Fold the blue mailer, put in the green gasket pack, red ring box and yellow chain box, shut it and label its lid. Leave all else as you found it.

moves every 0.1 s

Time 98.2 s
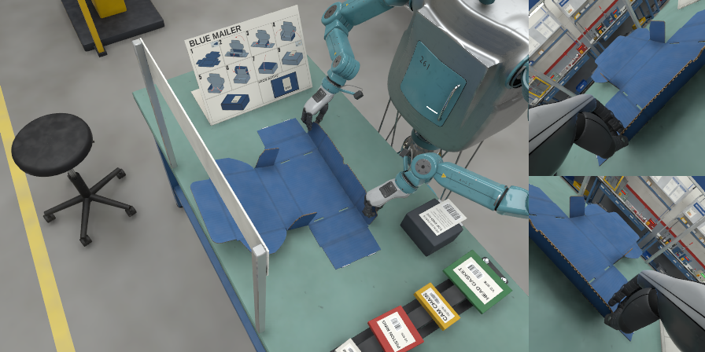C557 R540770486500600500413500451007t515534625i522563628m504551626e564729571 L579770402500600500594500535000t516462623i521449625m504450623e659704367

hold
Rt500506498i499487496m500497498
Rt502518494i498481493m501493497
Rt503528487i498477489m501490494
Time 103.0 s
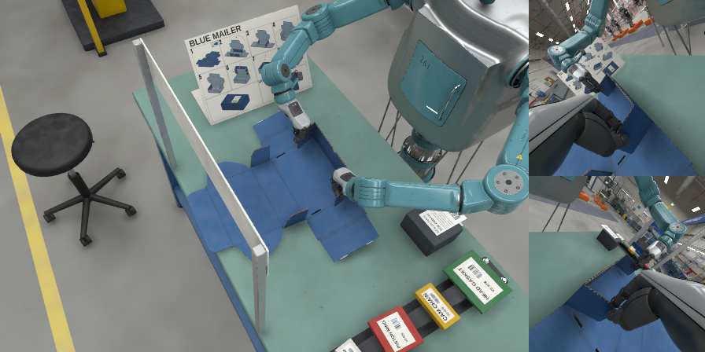C557 R526758461503600495551494414000t515542623i522552626m504541623e542712544 L555759408498600505546506411000t517461623i521448625m505451623e631697373

R495501506 L502500493498493500500
hold
hold
hold
Rt500520491i496479490m501496497 Lt501482492i499520490m500503498
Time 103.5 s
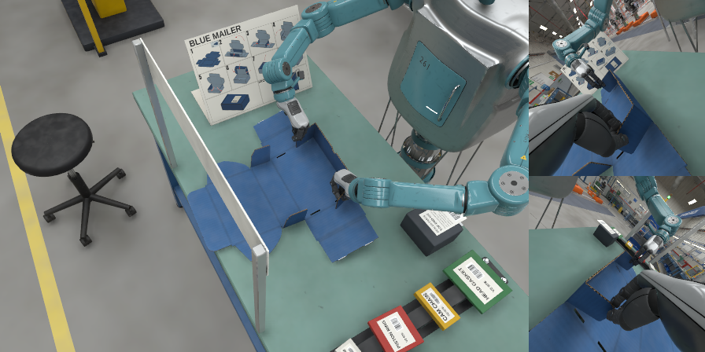C557 R525758462503600495548494412000t515542623i522552626m504541623e542712546 L555759407497600505549505413000t517461623i521448625m505451623e633696372

Rt500507497i499493497m500499499 Lt500494498i500507497m500501499
Rt500499500i500501500m500501500 Lt500501500i500499500m500499500
Rt499499500 Lt500501500i500499500m500499500
Rt499498500i499501500m500502500 Lt500502500i500499500m500498500
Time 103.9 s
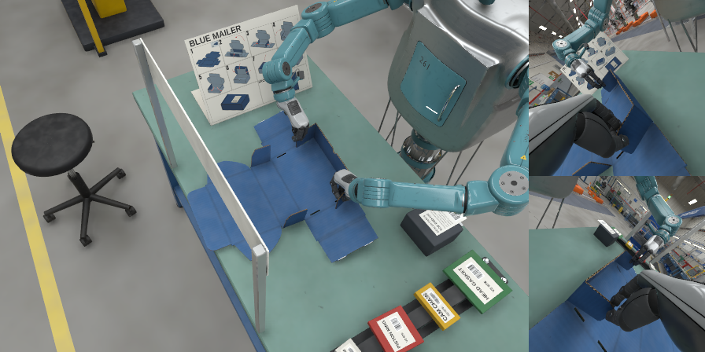C557 R525759462503600495548494413000t516540624i523554627m504543623e542712546 L555759407498600505548505413000t517463623i521446626m504449623e633696372

Rt499498500i500501500m499503500 Lt500502500i500499500m500498500
Rt499495500i500506499m499508501 Lt500506500i500493499m500493500
Rt499488501i500515500m499515502 Lt499510500i500486499m500489501
Rt499489501i499511499m499514501 Lt499507501i500490500m500489502
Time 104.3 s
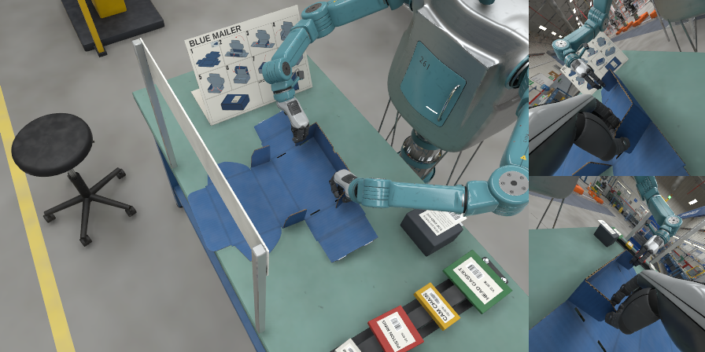C557 R525759462503600495548494413006t515534624i523560626m503550624e542712546 L555759407498600505548505413012t517468623i521439625m504443623e633696372

Rt500492500i499506499m501514501 Li500495500
Rt500497500i499500499m501509501 Lm500496501
Rt500501500 Lt499500500m500498501
Rt500501500
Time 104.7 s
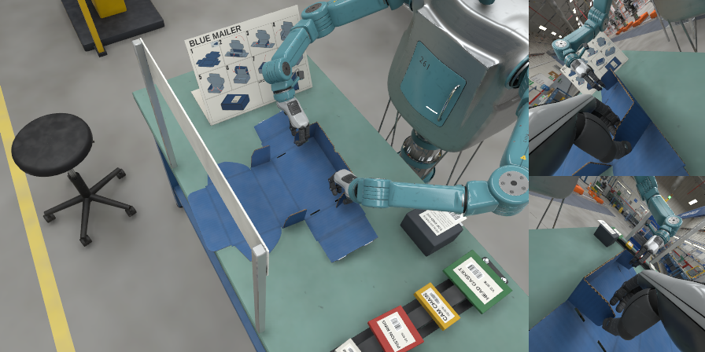C557 R525759462503600495548494413023t515527624i522566625m504564625e542712546 L555759407498600505548505413022t516472624i521434625m504435625e633696372

hold
hold
R499488499501501501500t500502500 L500488500499499499500t500498500m500501500
R499475499502502502500t501508498i500496499m500498499 L499475499498498498500t501492498i500505499m500503499
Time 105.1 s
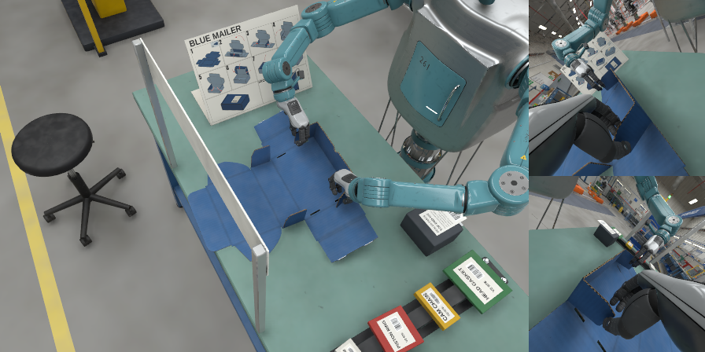C557 R525757462503600496548495412022t515528624i521566625m504565625e542711546 L555757407498600504549505413022t515472624i521434625m504435625e633695372

R498469500503503502500t500502500i500499500m500499500 L498469498497498498500t500498500i500501500m500501500
R497471503503505501500t501507498i499495499m500497499 L500471497497495498500t500492498i500505499m500503499
R493480513502514500500t501511497i499493498m501496499 L508480487498486499500t499504501i500499501m500499500
R489490526501523500500t500497501i500501501m500501501 L516490476499476499500e533485484
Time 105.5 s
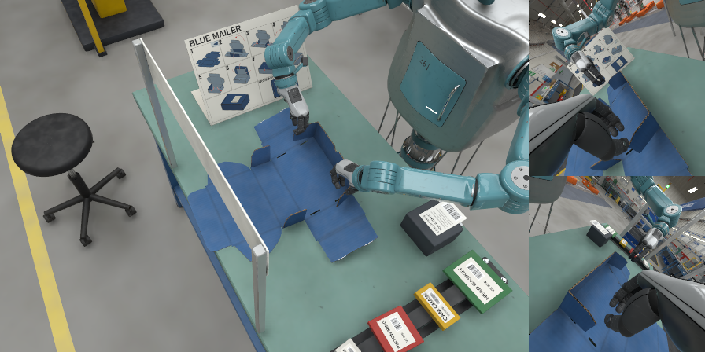C557 R523745464500600499538499408010t516536622i521561624m504562624e540706549 L556746404500600500558500418013t515466623i521438625m504437625e636688369

R487498533501528500500t499493502 L521497471500472500500e539486484
R485501534500530500500m500503501 L522501471500471500500
R485505533500530500500 L521505471500471500500
R486507531500529500500 L519506471500470500500
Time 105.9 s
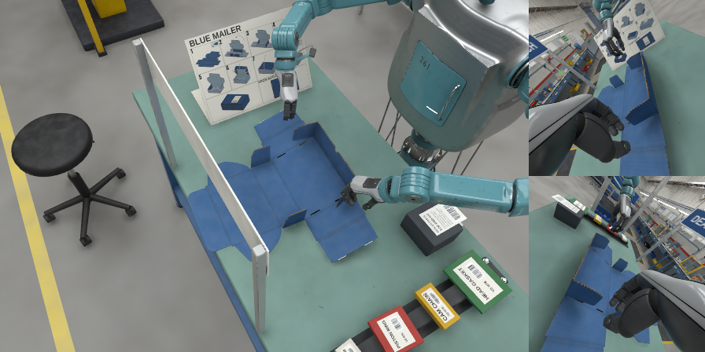C557 R517745478500600500496500400019t515530624i521564626m504564625e544705568 L565746392500600500586500449020t515471624i521436626m504436625e652683363

R486512528500529500500 L516511473500470500500
R485517525500530500500e510497523 L513517475500470500500
R485521522500530500500 L511522476500471500500
R485523520500529500500 L510524476500471500500
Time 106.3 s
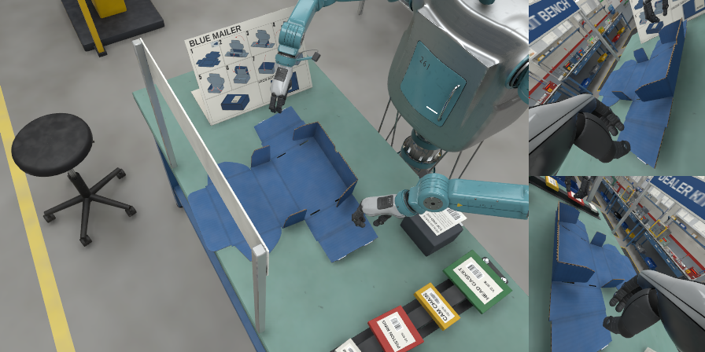C557 R511752489500600500454500411020t515530624i521564626m504564625e548704578 L571753381500600500600500491020t515471624i521436626m504436625e662684362

R485525519500529500500 L509524477500470500500
R485525519500530500500 L509524477500470500500
R485525520500530500500 L509525477500470500500
R486523518500528501500 L508523478499472500500
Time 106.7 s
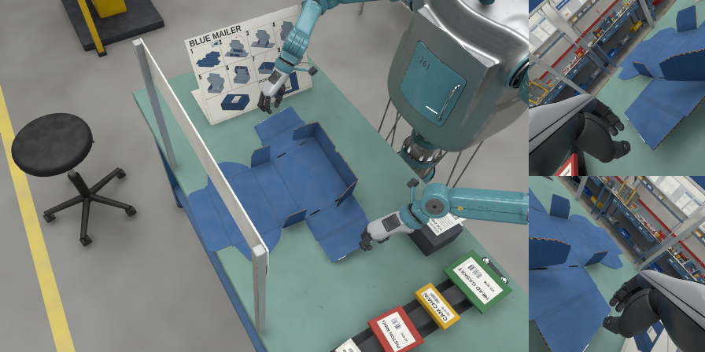C557 R506761496500600500424500435020t515530624i521564626m504564625e552708580 L574762372501600500596499528020t515471624i521436626m504436625e664690362

R492515511500517501500 L505514487499482500500
R498506504500506500500 L502505495
hold
hold
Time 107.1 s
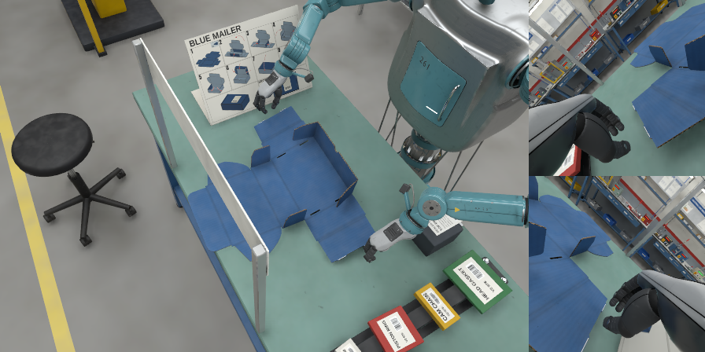C557 R503766501500600500412500452020t515530624i521564626m504564625e553711580 L576767367501600500588500548020t515471624i521436626m504436625e664692363

R503506508501502500500 L492507503500502500500
R505514516500505500500 L483514506500505500500e481505503
R505519518500505500500 L481518507500505500500e479507504
R504519515500504500500 L484518506500504500500e482509504
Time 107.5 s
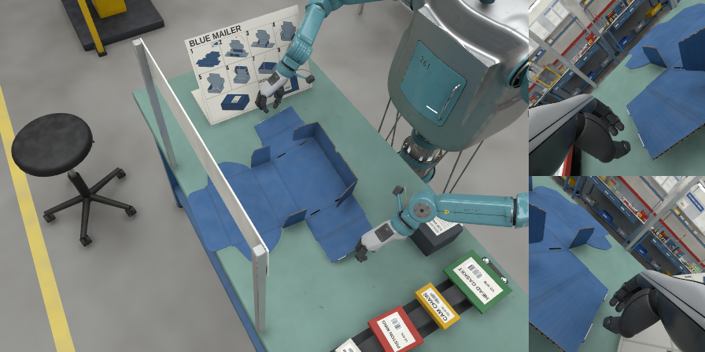C557 R504771506500600500410500456020t515530624i521564626m504564625e556711583 L570771369501600500590499544020t515471624i521436626m504436625e658694364

R502521507 L489521504500503500500e486511505
R501520498 L492519503e489510505
R503514492 L494512506
R504505490 L495504510
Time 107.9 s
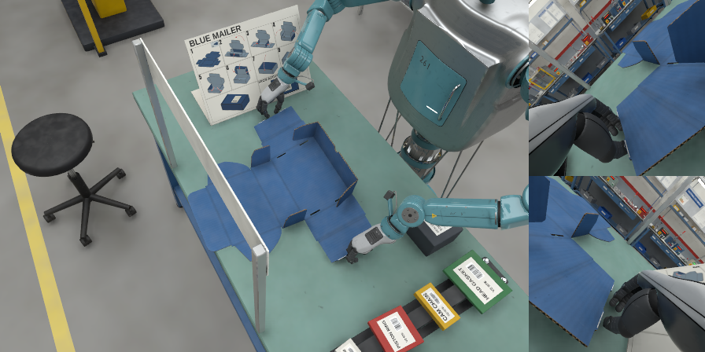C557 R505779506500600500409500458020t515530624i521564626m504564625e557714582 L567779371501600500591499541020t515471624i521436626m504436625e653698366

R501493491 L493493507
R498484493499500500500 L493486503501500501500
R498479492495500498500 L493479504506500503500t501500500i501499499
R500476491490500495500 L493475507511500505500
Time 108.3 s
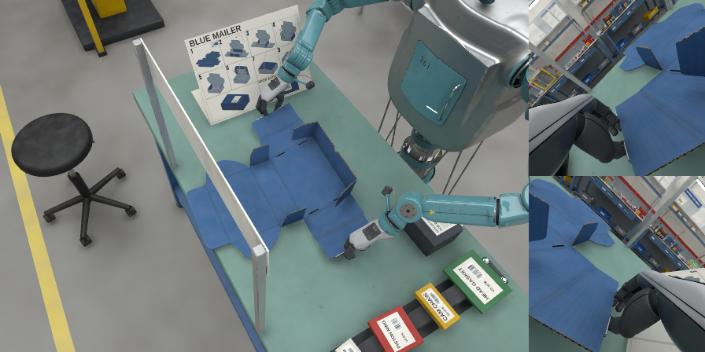C557 R505774504501600498409500459020t514529624i521564626m504564625e556713581 L564774373499600503591500542020t514471624i520436625m504436625e652697365

R503473488487499494500t501500500 L493472512514501506500t502499500i502499500
R507470485486499493500 L493470517514501507500t501500500
R513469481489500495500i501500499 L494470523510500505500i501499501
R518470477494500497500 L493470528e497490498
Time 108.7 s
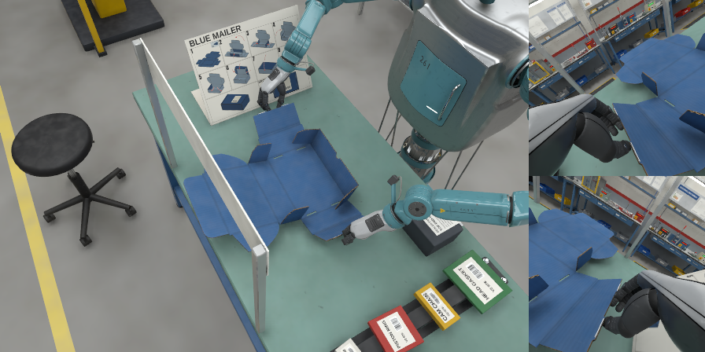C557 R508762497509598480409500459020t515529624i521564625m504564625e556709584 L562762380491597520591500542020t515471624i522436625m504436625e656693364

R520473473500499500500 L491473532499501499500e487491500
R520475469505499502500 L489476536495501497500e477493503
R520479465509500503500 L487479537492500496500
R519482463510500504500i500500501 L485483537491500495500i500501500
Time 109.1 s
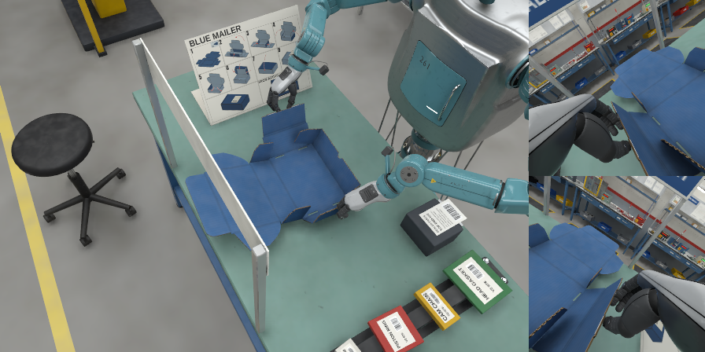C557 R516751485507599485409500459020t515529624i521564625m504564625e551712574 L557751394493599515591500542021t515471624i522434626m504436625e648690365

R518487463508500504500e485507454 L483488536493500496500
R517492465 L483493535
R515498468498500499500 L485499533503500501500
R514504470492499496500 L487505530508500504500i500501499
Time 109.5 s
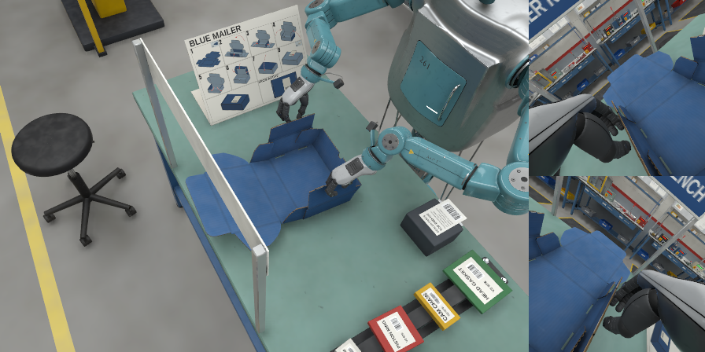C557 R522747472504600491409500459020t515529624i521565626m504564625e546716557 L551747407496600509591499542020t515471624i522436626m504436625e634690370

R513511473488499494500 L488512526511500506500e494513506
R512517475487500494500 L489517524512501506500i500501500
R510524479489500495500 L490523521511501505500
R507524486492500496500 L493523514508500504500
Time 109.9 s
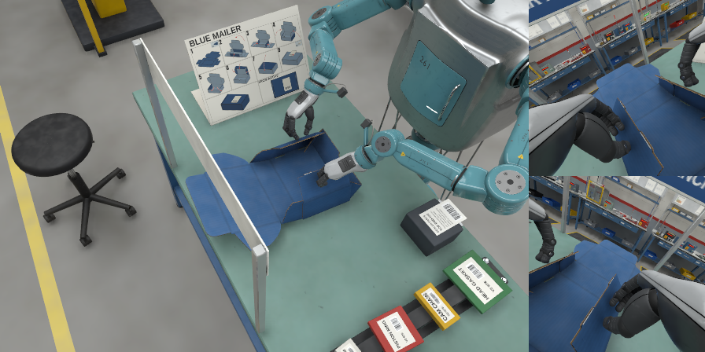C557 R528753459512596473409500458020t515529624i521564626m504564625e550722554 L546754420489596526591499541019t515471624i521437625m504436625e632697373

R499504504499500499500 L502504497501500501500i499499500
R490483522505500503500 L511483478495500497500
R483478536508500504500e489478523 L517478463492500496500i499498500
R480486542508500503500e493477531 L520486458493500496500i500498501
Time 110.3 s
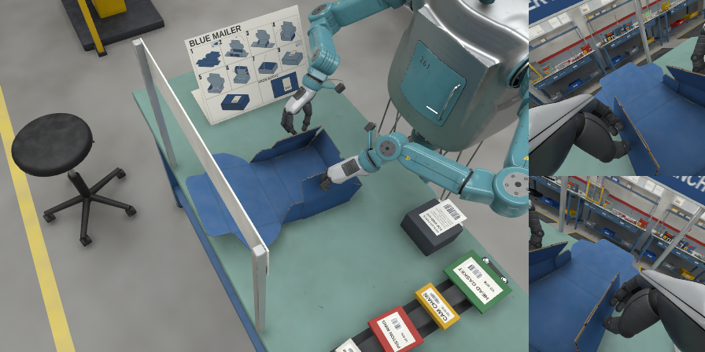C557 R525750466510597477409500458020t515529624i521564626m504564625e549719559 L549751412490597523591500542020t515471624i520437625m504436625e636694370

R479497545507500503500i500500499 L521498456493500497500
R479504544507500503500 L520505456493500497500e525489489
R480504544509500504500 L520504456491500496500
R481499540510500504500i500500501 L518497459490500495500
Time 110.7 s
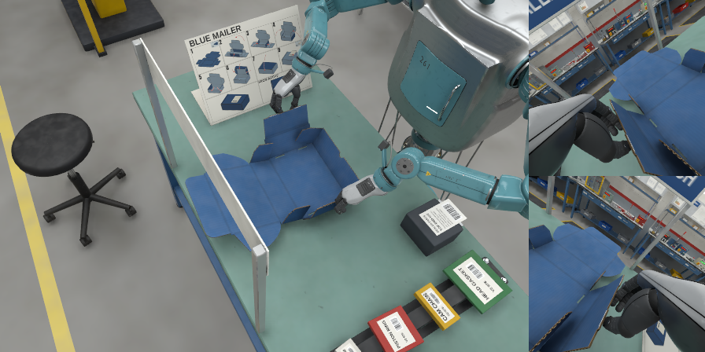C557 R516751485506599488409500458020t515529624i521564625m504564625e550712573 L558751393494599512591500542020t515471624i521435626m504436625e647689365

R488497525507500503500i500500501 L512497475494500496500
R495498509 L505499491
hold
hold
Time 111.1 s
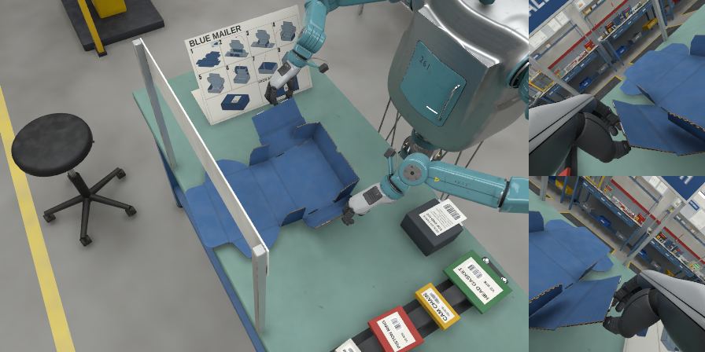C557 R512750492503600494409500458020t515529624i521564626m504564625e550709577 L561750386498600507591499542020t515471624i521435626m504436625e650688364

hold
R500483500t500497500i500503500m500503500 L500484500t500503500i501497499m500497500
R500467500t500494500i500506500m500506500 L499469500t500509500i501492499m500491500
R501459500 L500462500t500510500i500490500m500490500
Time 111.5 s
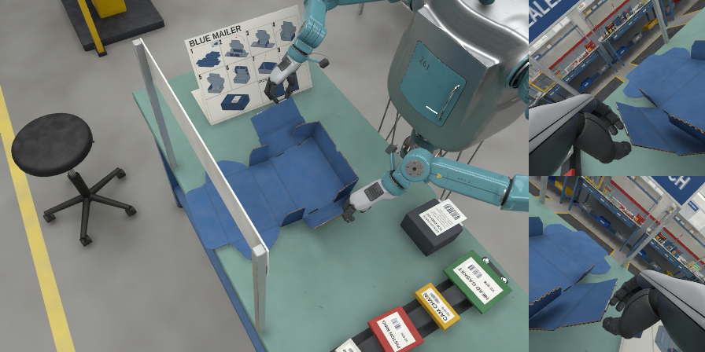C557 R512745492503600494409500458022t515528624i521565626m504566625e549707576 L561746386498600507591499542023t515472624i521434625m504434625e651685363

R500462499500498500500 L500465503
R497476492502489502500 L497475516501500501500e493488501
R495492484505479505500 L495486531502500501500
R494500481506473506500 L494494541503500501500
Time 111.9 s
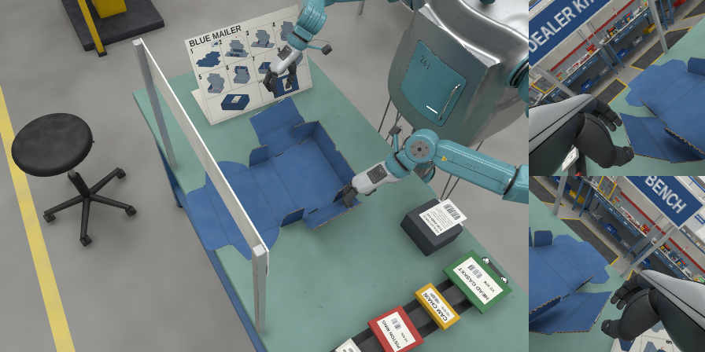C557 R512732489500600497417499445031t515524624i521570626m504570625e546703573 L560733393497600508591500542041t515481624i521425626m504425625e648681364

R494501481506472506500 L493498546504500502500
R494501481506472506500 L493499548504500502500
R494501481505473506500 L494499548505500502500e472503511
R494501482505473506500 L494501546504500502500e472503512
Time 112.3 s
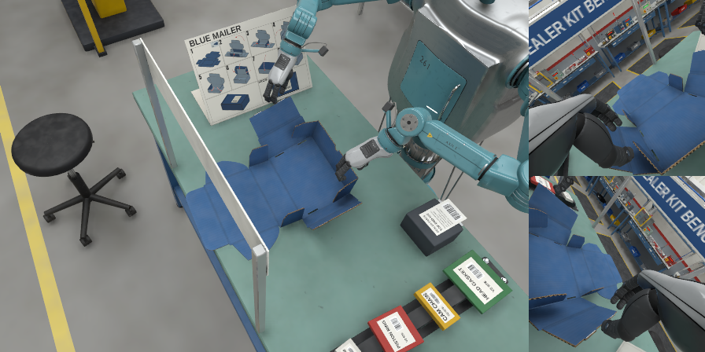C557 R508733481491599505446499416031t515524624i521570626m504570625e543702568 L557732413494599514591500542041t515481624i521425626m504425625e638682367

R495501482506472506500 L495503544504500503500e474506513
R495501482506472506500 L496506541504500503500
R494501482505473506500 L497509537503501504500
R494501482505473506500 L498513532502501505500
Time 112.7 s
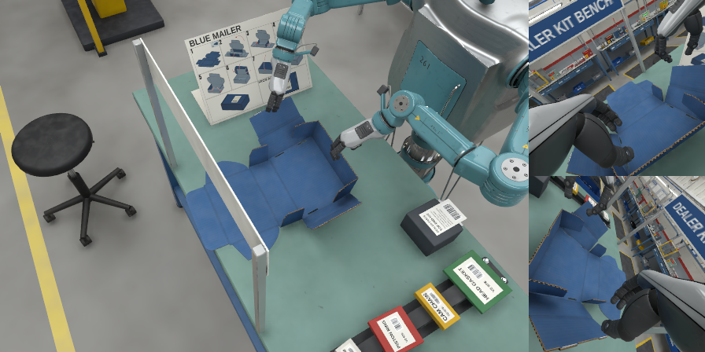C557 R506733474481598507479503402031t515524624i521570626m504570625e540701560 L555734429490598519591501542041t515481624i521425626m504425625e627686373

R495502482506472506500 L499516529502500505500
R496505482506472507500 L500517526502500506500
R497509482505474507500 L500517525502501506500
R500517485504479507500 L501518524502501506500e492517511
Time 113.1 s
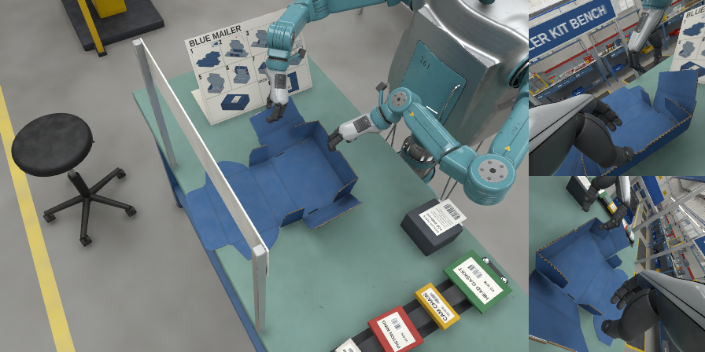C557 R503735465468595505523512403031t515524624i521570626m504570625e538700550 L555741443482596522591508541041t515481624i521425626m504425625e623695378

R504526488502484507500 L500518524502500506500
R507533493500491506500e504512500 L500518524502500506500
R508531496499497505500 L500517522502500505500
R506520499 L501511514501500503500
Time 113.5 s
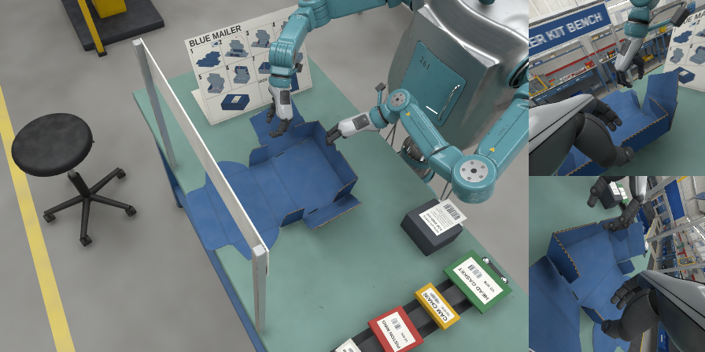C557 R505746462461592501536516408031t515524624i521570626m504570625e539704548 L555748452475594524590514541041t515481624i521425626m504425625e619703384

hold
L500501500
hold
hold
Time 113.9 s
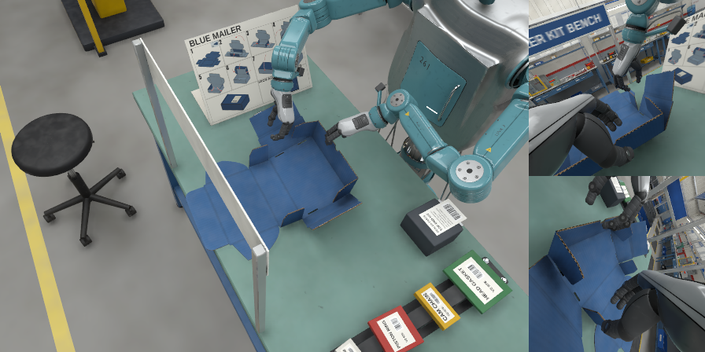C557 R506749462459591501536516408031t515524624i521570626m504570625e539705548 L555750454473593525590515541041t515481624i521425626m504425625e619704385

L496500498
L493502496
L492510498
L494517501
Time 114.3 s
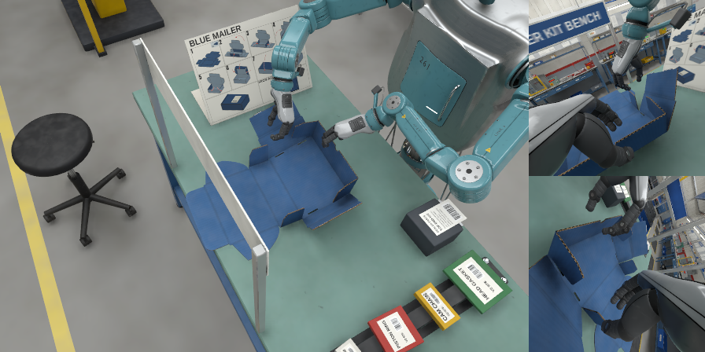C557 R506749462459591501536516408031t515524624i521570626m504570625e539705548 L552752454473593525590515541041t515481624i521425626m504425625e619704385

L494521503e499509506
L495520504e499508506
L497512502
hold
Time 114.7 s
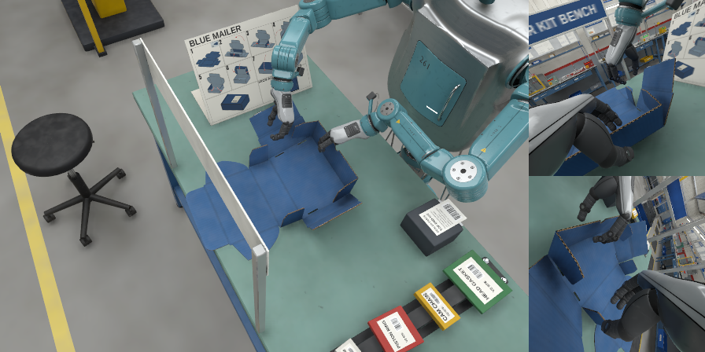C557 R506749462459591501536516408031t515524624i521570626m504570625e539705549 L550759455473593525590515541041t515481624i521425626m504425625e619708388

hold
L500500500
Lt500497500i500503500m500502500
Lt500495500i500506500m500504500
Lm500504500
Lt500496500i500506500m500504500
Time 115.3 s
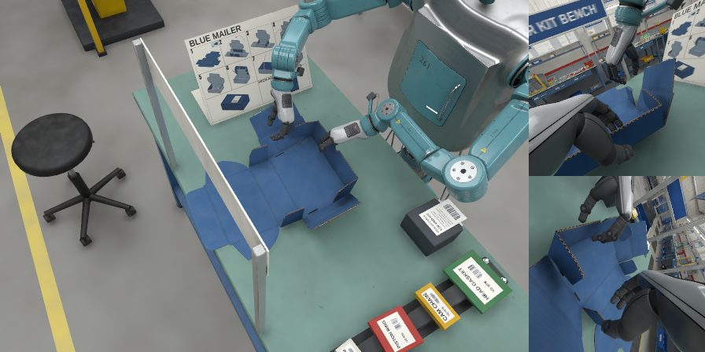C557 R506749462459591501536516408031t515524624i521570626m504570625e540705549 L550759455473593525590515541035t515478624i521429626m504428625e619708388

Lt500497500i500506500m500504500
Lt500497500i500506500m500504500
Lt500497500i500506499m500504500
Lt500497500i500506499m500504500
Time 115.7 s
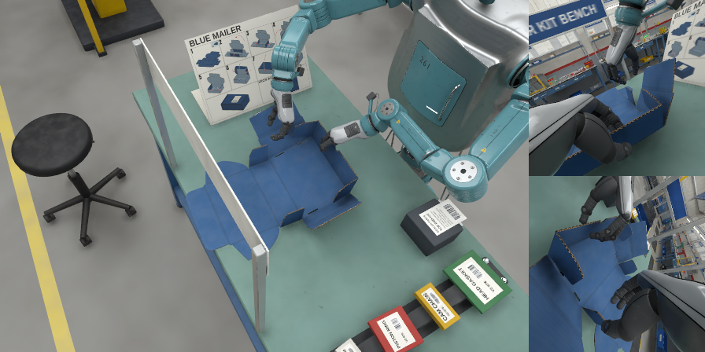C557 R506749462459591501536516408031t515524624i521570626m504570625e540705549 L550759455473593525590515541024t516474624i521437625m504433625e619708388

Lt500496500i500505500m500504500
Lm500504500
Lt499496500i500504500m500504500
Lt499496500i500505500m500504500
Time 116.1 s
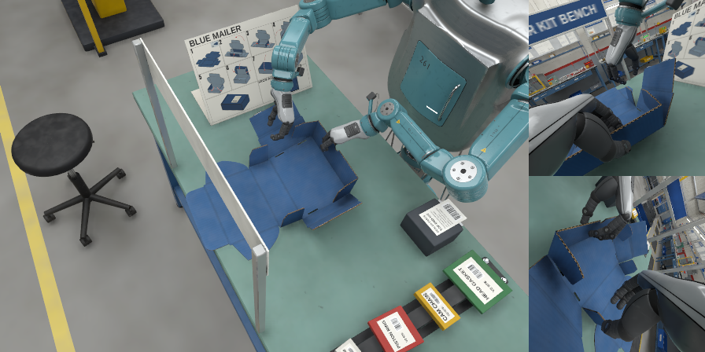C557 R506749462459591501536516408031t515524624i521570626m504570625e540705549 L550759455473593525590515541015t516470624i521442625m504438625e619708388

Lt500496500i500505500m500504500
Lt500496500i500505500m500504500
Lt500496500i500505500m500504500
Lt500496500m500504500
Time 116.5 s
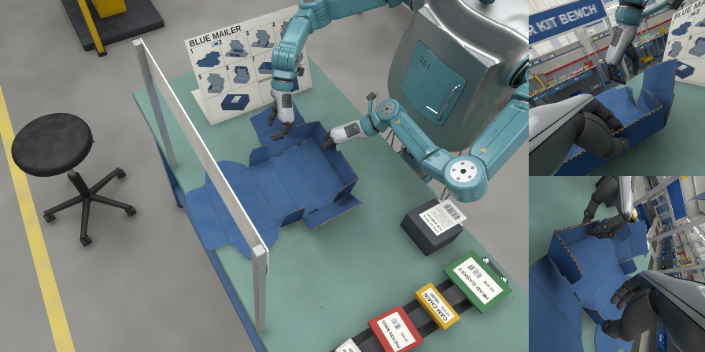C557 R506749462459591501536516408031t515524624i521570626m504570625e540705549 L550759455473593525590515541005t515465624i521447626m504443625e619708388

Lt500496500m500505500
Lt500501500m500505500
Lt500499500i500504499m499500500
Lt501487496i499511496m500502498
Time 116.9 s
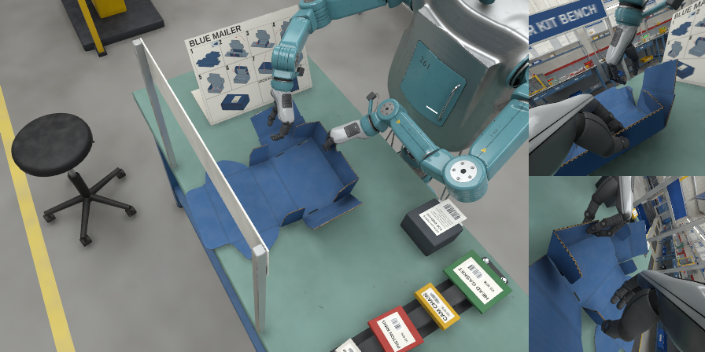C557 R506749462459591501536516408031t515524624i521570626m504570625e540705549 L550759455473593525590515541002t515465625i521449626m504448625e619708388

Lt503475490i498518492m500505496
Lt504467484i497522489m501508495
Lt504469485
Lt504469485i497523488
Lm500507497
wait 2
